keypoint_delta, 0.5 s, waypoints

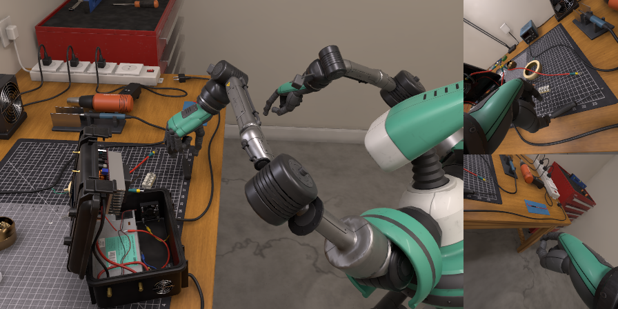R 170 600 1056, 0 100 0, -69 0 72, 0, tips 33 78 94, 29 110 121, 5 40 64, -10 37 59, -22 37 55. L -93 603 889, 1 100 0, 98 -1 22, 22, tips 15 -21 125, 15 -73 125, 6 -44 74, -10 -40 66, -21 -39 60. Camera 685, 2 56 83, 100 -3 0

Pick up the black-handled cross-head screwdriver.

R500501500t499501500i500499500m500500500r500500500l500500500 L507560508498499498506499501t500499500i500500500m500500500r500500500l501500500
